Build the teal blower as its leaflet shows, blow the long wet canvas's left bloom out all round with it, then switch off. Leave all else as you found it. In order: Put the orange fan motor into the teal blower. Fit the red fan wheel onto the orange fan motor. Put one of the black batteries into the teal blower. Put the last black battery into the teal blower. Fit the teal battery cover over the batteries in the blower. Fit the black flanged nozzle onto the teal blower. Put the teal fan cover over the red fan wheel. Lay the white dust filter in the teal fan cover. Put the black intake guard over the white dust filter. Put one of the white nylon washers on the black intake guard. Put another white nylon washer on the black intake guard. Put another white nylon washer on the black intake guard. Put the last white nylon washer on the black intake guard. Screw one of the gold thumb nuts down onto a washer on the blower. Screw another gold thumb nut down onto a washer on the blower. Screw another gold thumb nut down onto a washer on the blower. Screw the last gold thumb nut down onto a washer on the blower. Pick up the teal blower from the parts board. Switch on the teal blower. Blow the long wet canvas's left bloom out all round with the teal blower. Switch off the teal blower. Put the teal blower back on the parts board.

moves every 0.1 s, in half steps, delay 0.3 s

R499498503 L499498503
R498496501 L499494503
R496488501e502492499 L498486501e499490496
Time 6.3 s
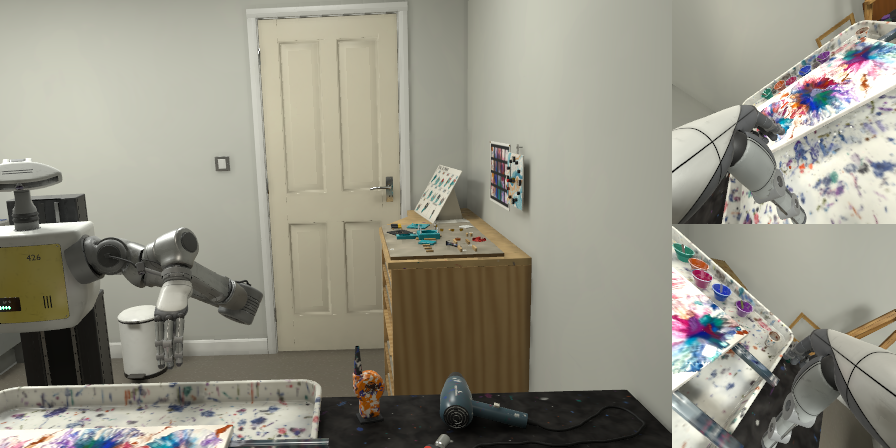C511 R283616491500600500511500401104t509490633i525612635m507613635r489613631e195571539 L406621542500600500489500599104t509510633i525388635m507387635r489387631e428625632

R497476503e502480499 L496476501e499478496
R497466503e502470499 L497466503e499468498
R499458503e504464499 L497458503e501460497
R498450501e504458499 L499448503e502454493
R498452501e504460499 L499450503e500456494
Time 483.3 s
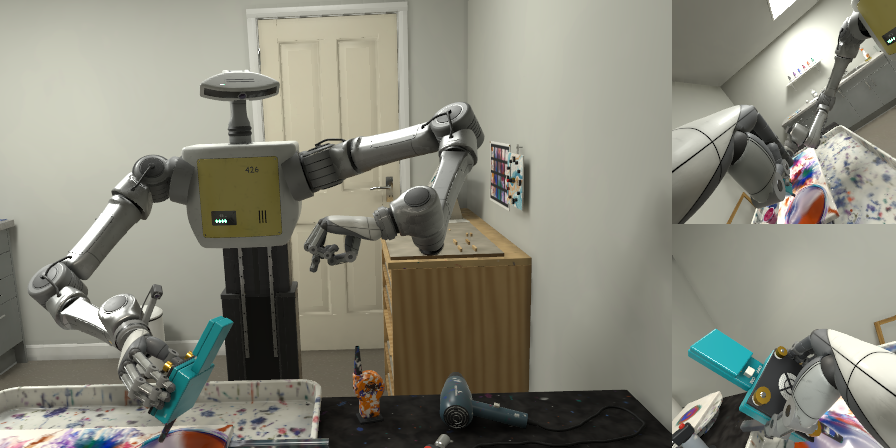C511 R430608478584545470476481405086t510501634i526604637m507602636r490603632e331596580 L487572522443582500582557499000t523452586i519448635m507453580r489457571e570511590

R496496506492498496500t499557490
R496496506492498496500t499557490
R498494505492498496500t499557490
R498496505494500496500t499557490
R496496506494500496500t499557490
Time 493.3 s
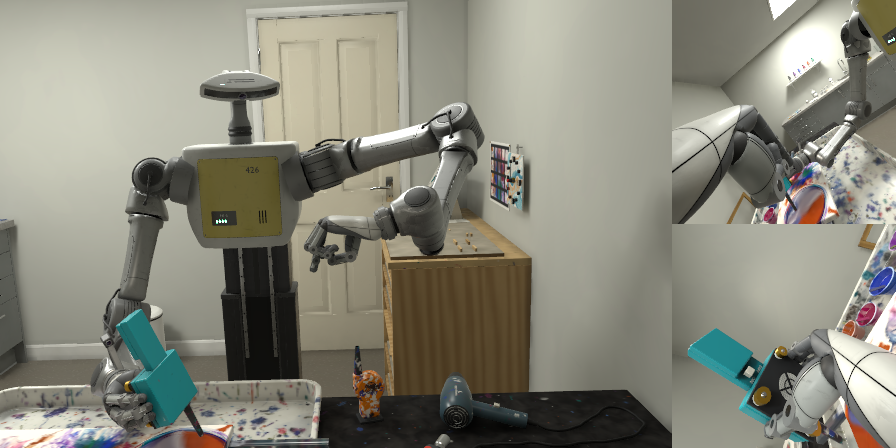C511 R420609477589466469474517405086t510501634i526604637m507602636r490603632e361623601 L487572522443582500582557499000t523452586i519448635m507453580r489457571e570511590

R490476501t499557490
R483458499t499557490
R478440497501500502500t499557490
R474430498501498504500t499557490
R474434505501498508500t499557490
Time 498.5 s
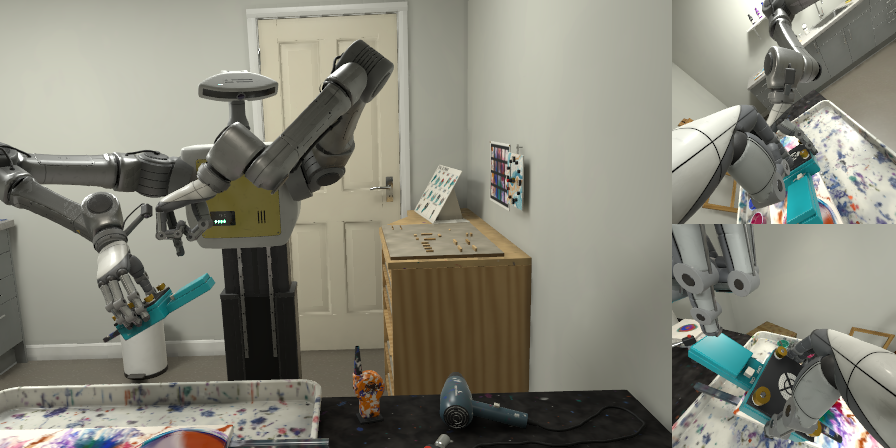C511 R406587516551586499499500400086t510501634i525604637m507602636r490603632e303520579 L419562521492600501600508499000t523452586i519448635m507453580r489457571e513477564

Rt499557490 L491548503
Rt499557490 L495536504
Rt499557490 L503526503
Rt499557490 L510520503
Rt499557490 L513514500
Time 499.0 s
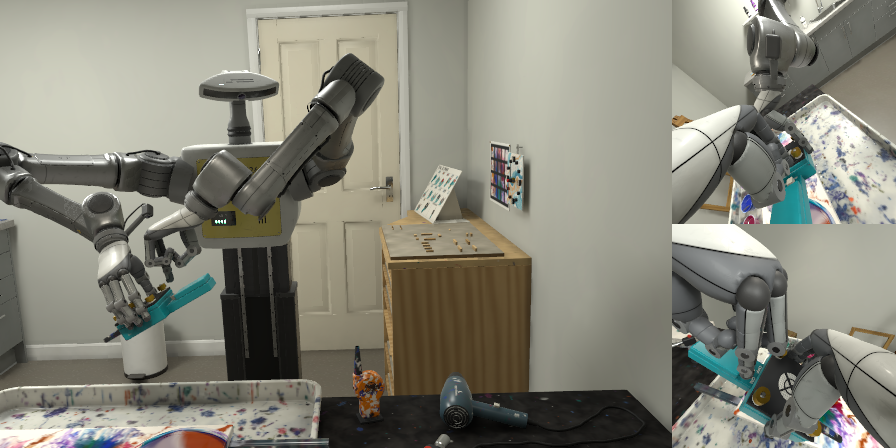C511 R406587516551586499499500400086t510501634i525604637m507602636r490603632e303520579 L416576521491600500600509499000t523452586i519448635m507453580r489457571e510486558

Rt499557490 L511508494
Rt499557490 L506504492
Rt499557490 L503500490
Rt499557490 L501498489
Rt499557490 L500498487
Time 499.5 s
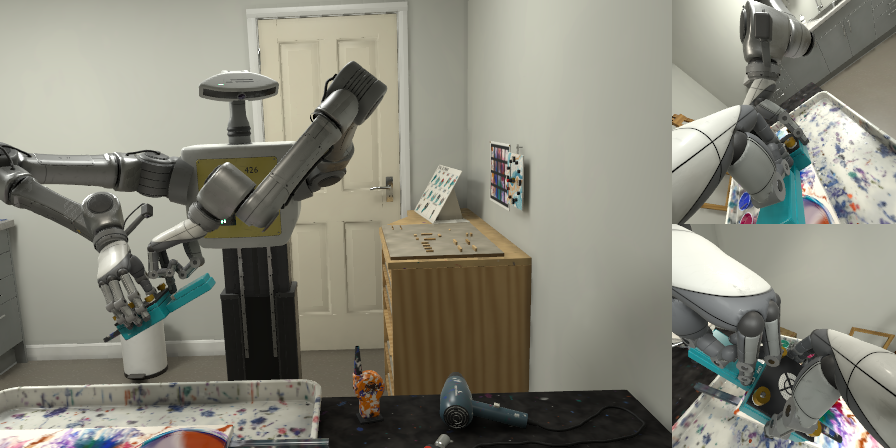C511 R406587516551586499499500400086t510501634i525604637m507602636r490603632e303521579 L417579520491600500600509499000t523452586i519448635m507453580r489457571e511489557

Rt498557490 L503498490
Rt498557490
Rt498557490
Rt498557490
Rt498557490
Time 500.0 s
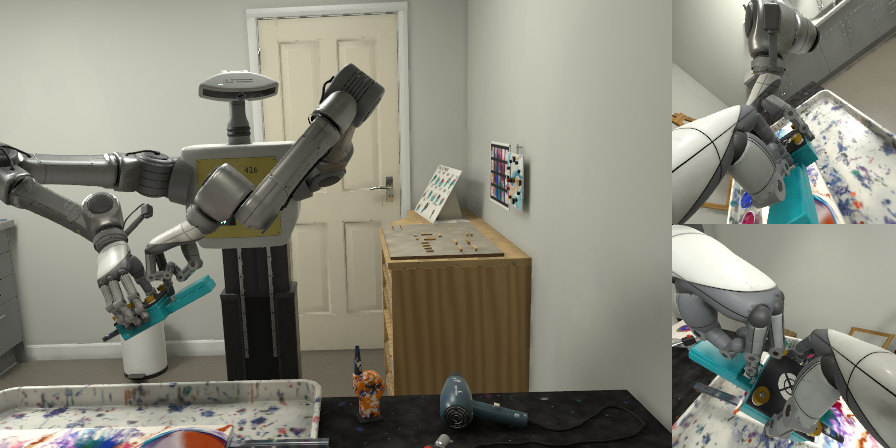C511 R406588516550586499498500400086t510501634i525604637m507602636r489603632e303521578 L417580517491600500600509499000t523452586i519448635m507453580r489457571e510490556

Rt498557490 L500494506
Rt498557490 L499490515
Rt498557490 L495478516
Rt498557490 L493464511
Rt498557490 L499448504
Rt498557490 L513434502
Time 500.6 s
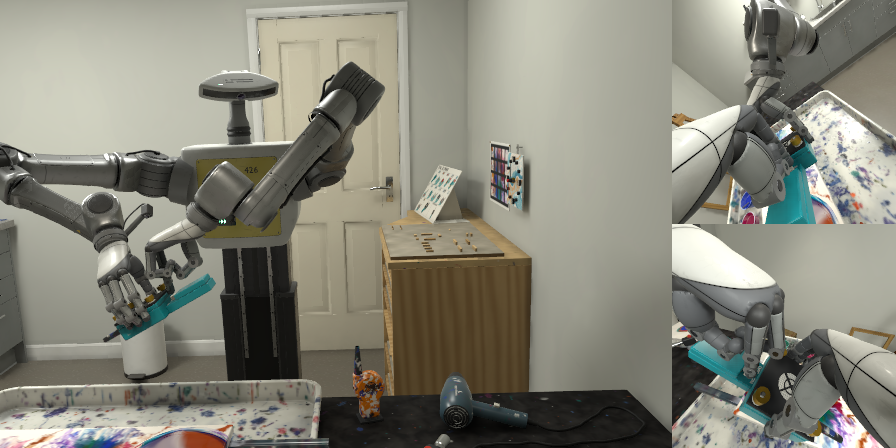C511 R406587516551586499499500400086t510501634i525604637m507602636r489603632e303520579 L417578518491600500600509499000t523452586i519448635m507453580r489457571e510489556

Rt498557490 L530434502501500502500
Rt498557490 L546442504501500504500
Rt498557490 L567466505501500510500
Rt498557490 L586494505499502517500
Rt498557490 L599514506501500521500e607552516
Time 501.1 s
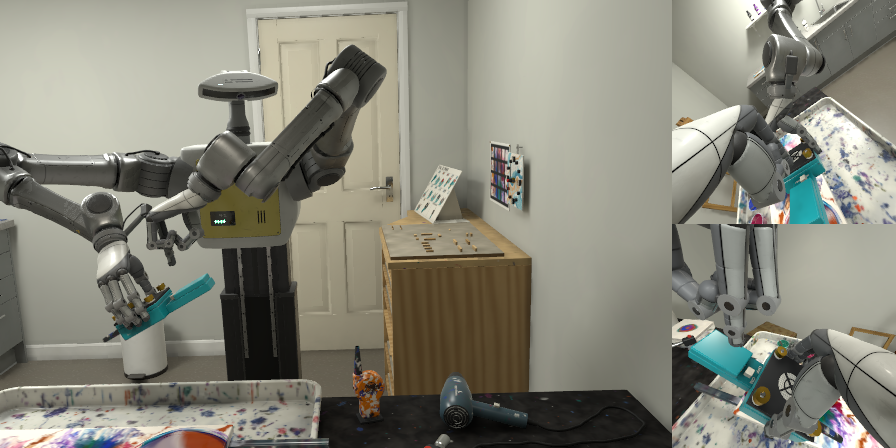C511 R406587516551586499499500400086t510501634i525604637m507602636r489603632e303520579 L420563519490600500600510499000t523452586i519448635m507453580r489457571e512480562

Rt498557490 L601520506501500521500
Rt498557490 L597518507501500521500
Rt498557490 L596516510501500521500
Rt498557490 L596518510501502521500
Rt498557490 L596520508503502520500
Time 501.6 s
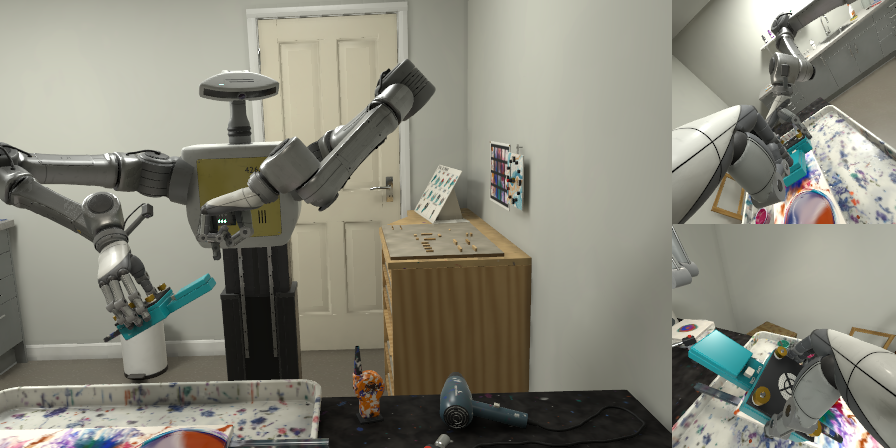C511 R406587516551586499499500400086t510501634i525604637m507602636r489603632e303521579 L446564520472596500596528499000t523452586i519448635m507453580r489457571e543491571

Rt498557490 L597518505503500520500
Rt498557490 L597518505501500521500e551544538
Rt498557490 L589518508501500521500e541536535
Rt498557490 L578516507502500518500
Rt498557490 L563512506500500513500
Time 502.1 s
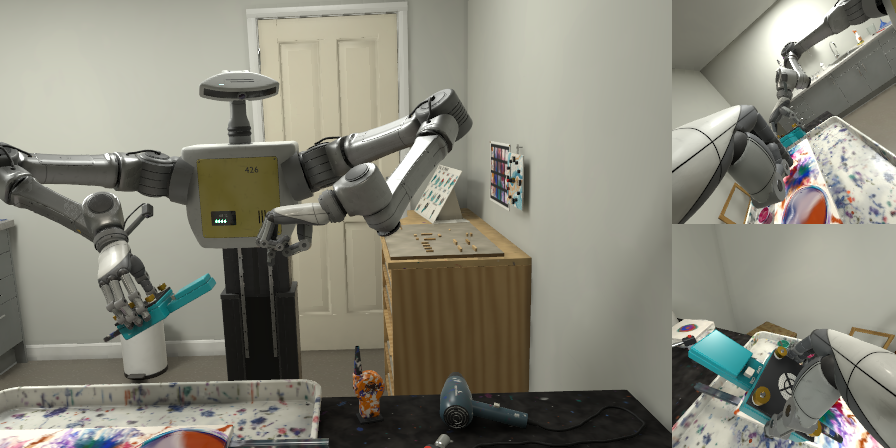C511 R406587516551586499499500400086t510501634i525604637m507602636r489603632e303521579 L469568521455589500589545499000t523452586i519448635m507453580r489457571e561503581

Rt498557490 L546508504501500508500
Rt498557490 L526504502500502506500
Rt498557490
Rt498557490
Rt498557490
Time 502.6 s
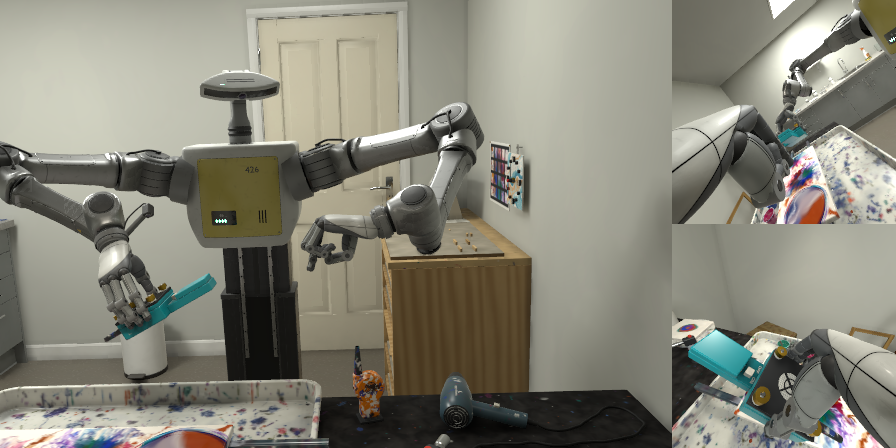C511 R407587516550586499499500400086t510501634i525604637m507602636r489603632e303520579 L487572522443582500582557499000t523452586i519448635m507453580r489457571e570511589

Rt498557490
Rt498557490 L487496505501500496500
Rt498557490 L468492505500500494500
Rt498557490 L446486502501500489500
Rt498557490 L427484502499500484500
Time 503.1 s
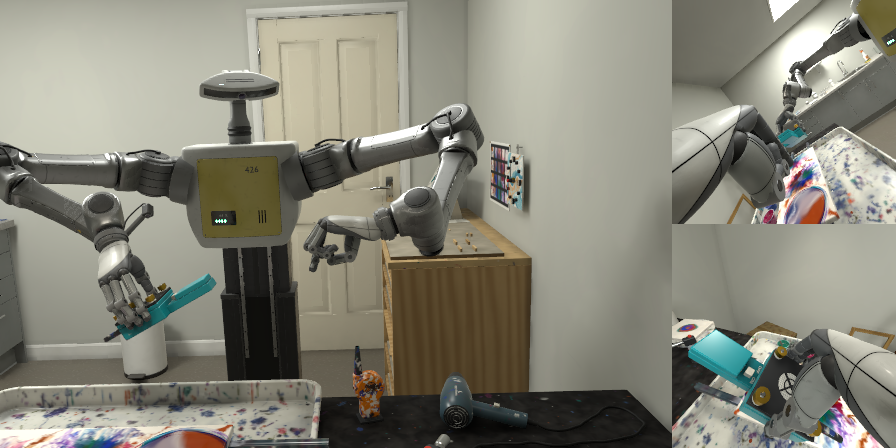C511 R406587516550586499499500400086t510501634i525604637m507602636r489603632e303520578 L487572522443582501582557499000t523452587i519448635m507453580r489457571e570511589

Rt498557490 L408480502499498479500e456464458
Rt498557490 L395478502499498479500e441452450
Rt498557490 L389476504499500477500e429448446
Rt498557490 L389476502499500477500
Rt498557490 L389476502499500477500
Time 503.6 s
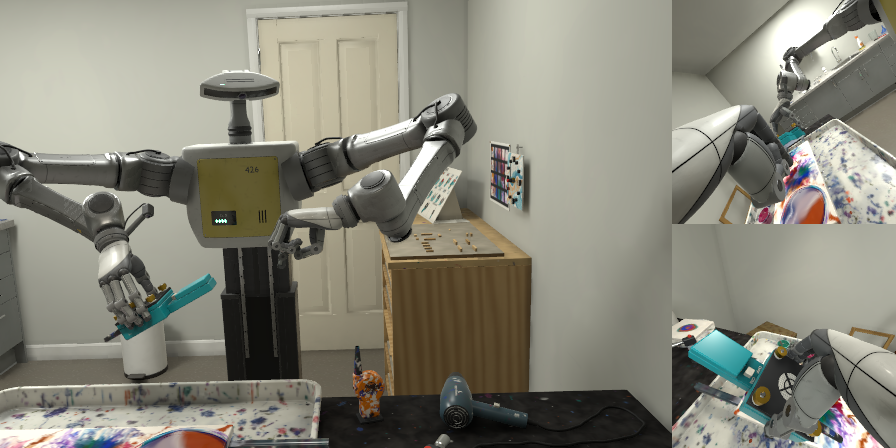C511 R406587516550586499499500400086t510501634i525604637m507602636r489603632e303520578 L469569522455589501589545499000t523452586i519448635m507453580r489457571e564506583

Rt498557490 L389476502499498477500
Rt498557490 L391478503499498477500
Rt498557490 L391478503499500477500
Rt498557490 L406488503497500480500
Rt498557490 L427502504497500486500
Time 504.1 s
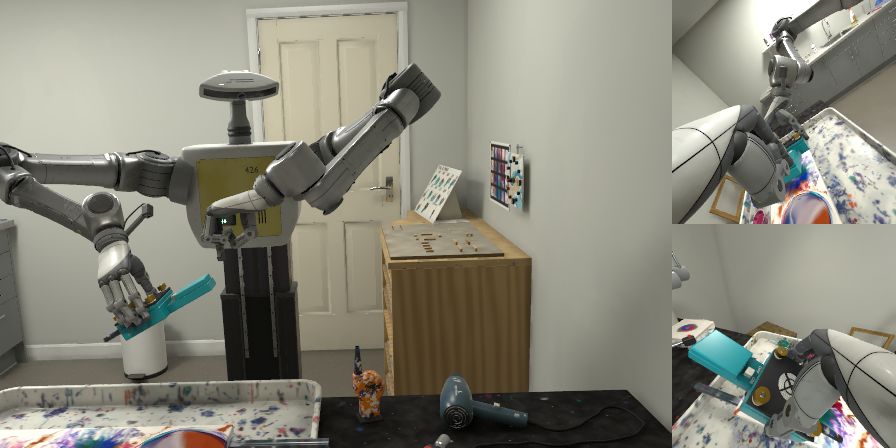C511 R406587516550586499499500400086t510501634i525604637m507602636r489603632e303520579 L439564521475597501597525500000t523452586i519448635m507453580r489457571e541490570

Rt498557490 L453522503499500492500
Rt498557490 L473544503
Rt498557490 L484554501
Rt497557490 L486554503
Rt497557490 L491544503
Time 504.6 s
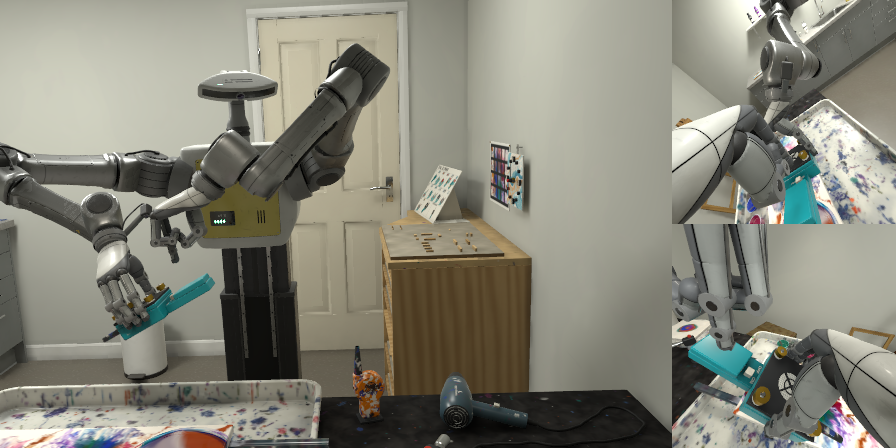C511 R406587516551586499499500400086t510501634i525604637m507602636r489603632e303520579 L419566521490600501600510499000t523452586i519448635m507453580r489457571e514479563

Rt497557490m500480498 L499530504
Rt497557490 L508522504
Rt497557490 L513520502
Rt497557490 L512514498
Rt497557490 L508506493
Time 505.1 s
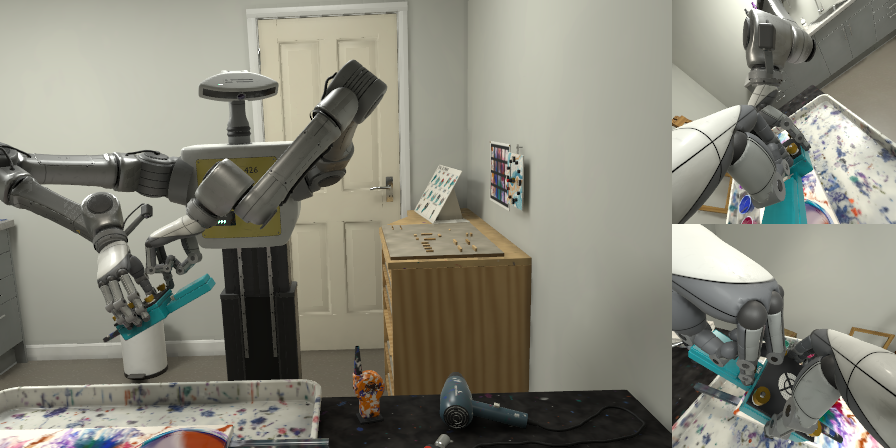C511 R406587516551586499499500400086t510501634i525604637m507602636r489603632e303520579 L416578521490599501599510499000t523452586i519448635m507453580r489457571e511488557

Rt497557490 L503502490
Rt497557490 L501500489
Rt497557490 L501498489
Rt497557490 L504498486
Rt497556490 L504498488
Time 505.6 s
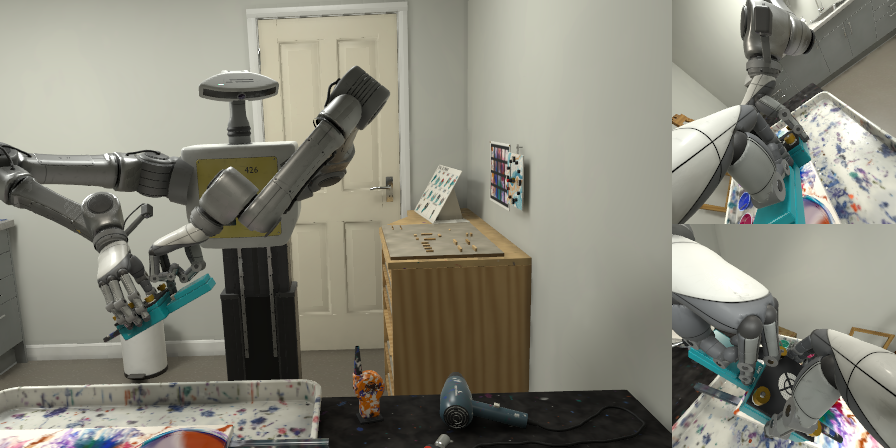C511 R406587516551586499498500400086t510501634i525604637m507602636r489603632e303521579 L418581519490599501599511499000t523452586i519449634m507453580r489457571e513491556

Rt497556490r501491501 Li500499500
Rt497556490
Rt497556490
Rt497556490
Rt497556490 Li500498501
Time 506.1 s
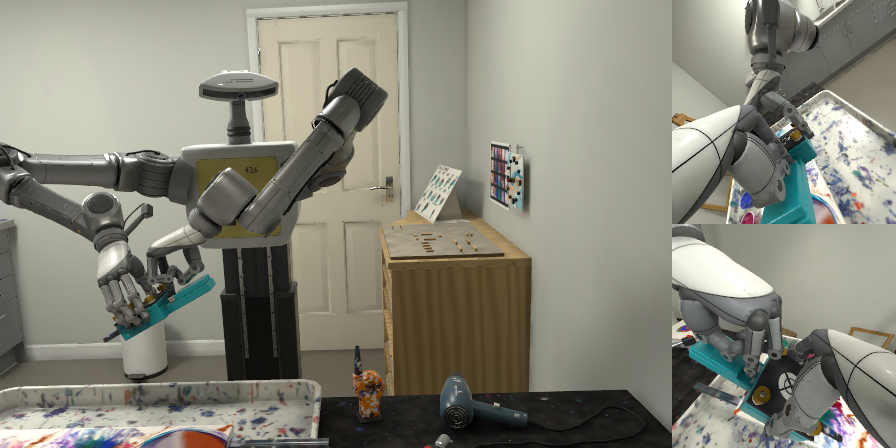C511 R406587516551586499498500400086t511501634i525604637m507603636r490603632e303520579 L418581516490599501599510499000t523452587i519450634m507453580r489457571e511492555

Rt497556490
Rt497556490 L505498502
Rt497556490 Li499499500
Rt497556490
Rt497556490 L503498503
Rt497556490
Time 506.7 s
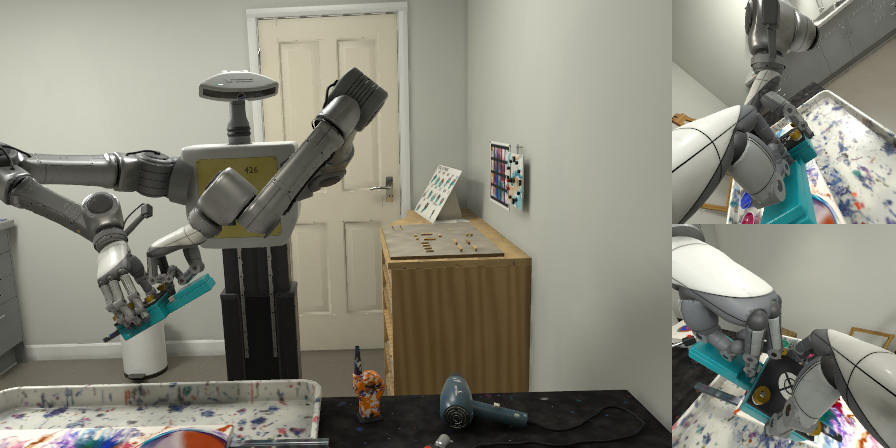C511 R406587516551586499499500400086t511501634i526604637m507603636r490604632e303520579 L418581516490599500599510499000t523452587i519449634m507453580r489457571e512492555

Rt497556490 L502496506
Rt497556490 L500492513
Rt497556490 L498484518499498503500
Rt497556490 L494472515i500498501
Rt497556490 L494458508
Rt497556490 L504446505
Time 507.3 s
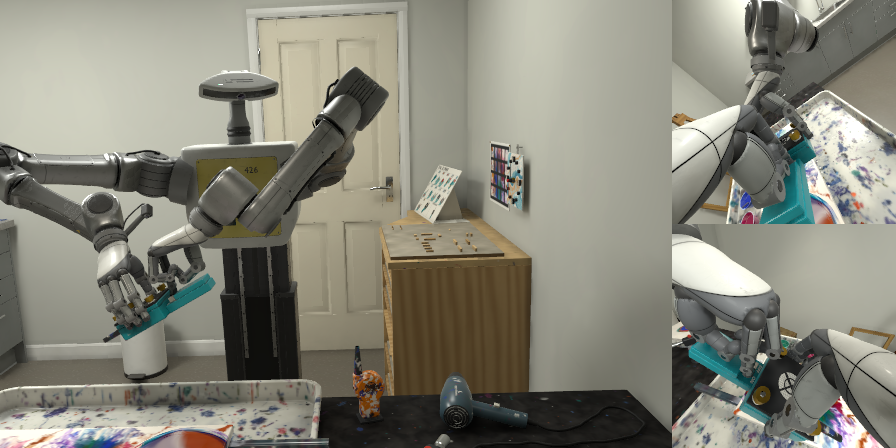C511 R406587516551586499499500400086t511501634i526604637m507603636r490604632e303521579 L418580517490599500599510499000t522453587i519451634m507453580r489457571e512491556

Rt497556490 L518436502
Rt497556490 L535434503
Rt497556490 L550442504501500504500
Rt497556490 L572472505500500513500
Rt497556490 L591502507500502519500e599540517
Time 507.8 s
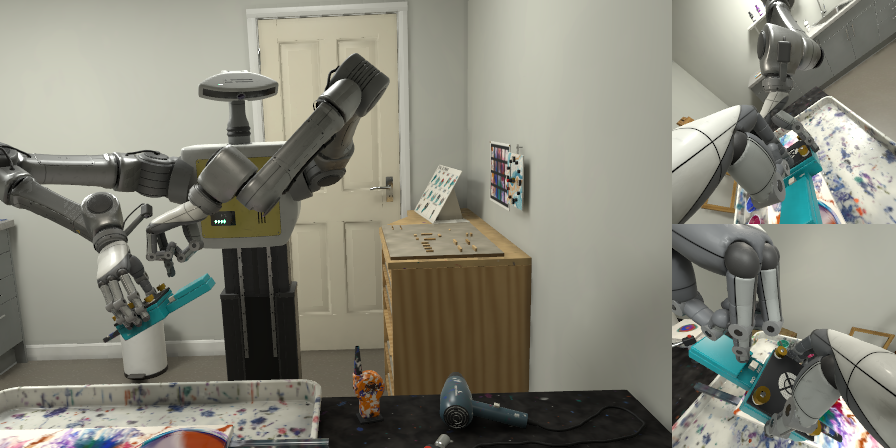C511 R406587516551586499499500400086t511501634i526604637m507603636r490604632e303521579 L418569519489599500599511500000t523452587i519449634m507453580r489457571e514483560

Rt497556490 L601516506501502521500
Rt497556490 L601518506501500521500
Rt497556490 L600518508501500521500
Rt497556490 L598518509501500521500
Rt497556490 L598518509503500520500
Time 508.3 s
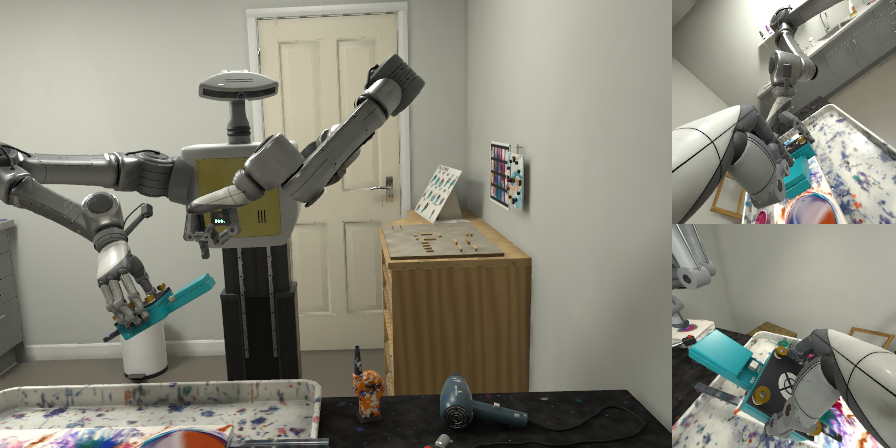C511 R406587516551586499499500400086t511501634i526604637m507603636r490604632e303520579 L438563520476597500597524499000t523452587i519449634m507453580r489457571e535487568

Rt497556490 L598518509503502520500
Rt497556490 L597518507500502519500
Rt497556490 L593518506500500519500
Rt497556490 L585516507502500518500e534532531
Rt497556490 L574512506501500516500e522524522
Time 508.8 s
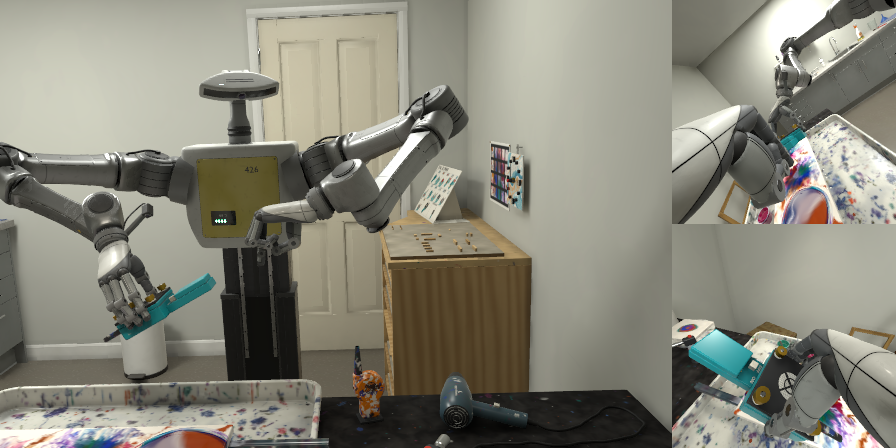C511 R406587516551586499499500400086t511501634i526604637m507603636r490604632e303521579 L467568521456590500590544499000t523452587i519449634m507453580r489457571e563505583

Rt497556490 L554508505499500511500
Rt497556490 L535506505500502506500
Rt497556490 L518502502
Rt497556490
Rt497556490 L497498503500500500500
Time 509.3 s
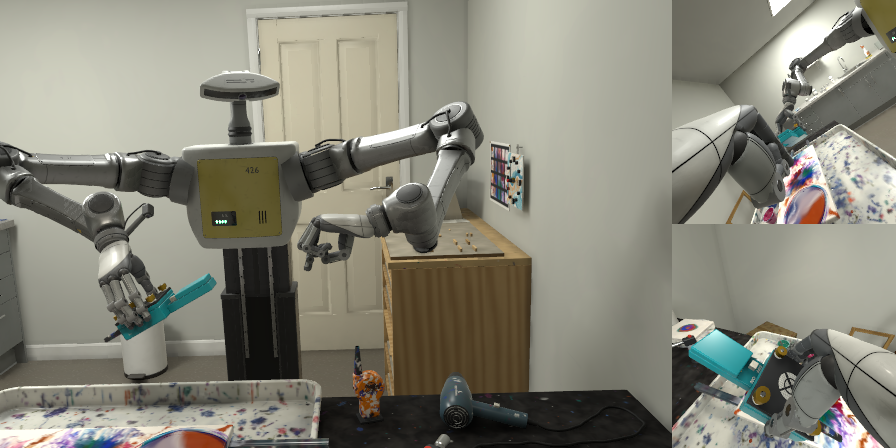C511 R407587516550586499499500400086t511501634i526604637m507603636r490604632e303521579 L485572522444583500583556499000t523452587i519449634m507453580r489457571e570511590

Rt497556490i499479502
Rt497556490 B499500501
Rt497556490 B492502509
Rt497556490i499479502 B479505522
Rt497556490 B466508536
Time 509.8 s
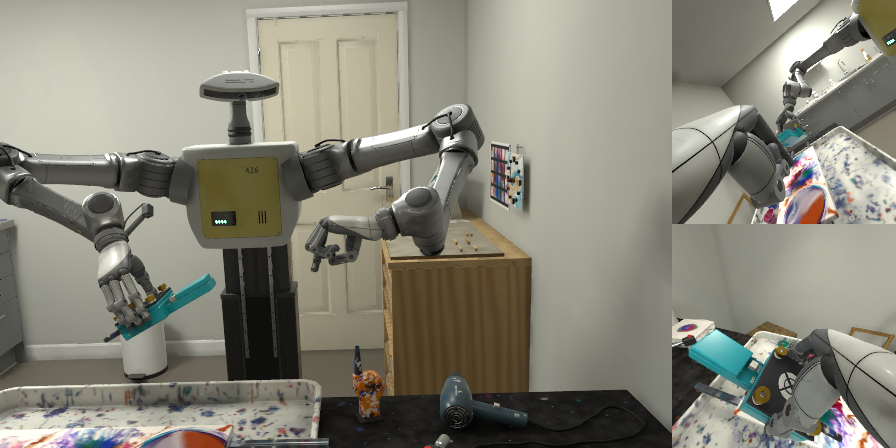C511 R406587516550586499499500400086t511501634i526604637m507603636r490604632e303521579 L488572522442582500582558499000t523452587i519449634m507453580r489457571e571512590

Rt497556490 B455510547
Rt497556490 B446512556
Rt497556490 L502498506 B442513561
Rt497556490 B442512562
Rt497556490 B445511558
